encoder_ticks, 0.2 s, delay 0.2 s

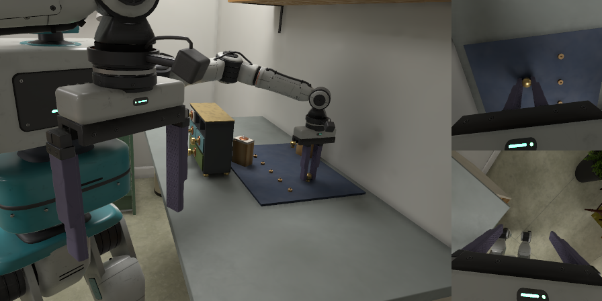R joints 116 27 -92 95 -66 98 -111, 429 -96 261, 0 0 -100, 0 -100 0, 128. L joints 73 95 -87 74 95 -77 128, 309 677 27, 0 0 -100, -51 -86 0, 23. Torso joints 322. Base. Camera 735 -311 497, -58 73 -36, 77 63 6
3368,2360,1003,3130,1297,3160,785,128,2881,3132,1059,2894,3133,1171,3503,23,322,0,0,2048

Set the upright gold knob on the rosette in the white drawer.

3368,2361,1003,3131,1297,3160,785,128,2901,3142,1104,2903,3115,1107,3507,12,322,0,0,2048
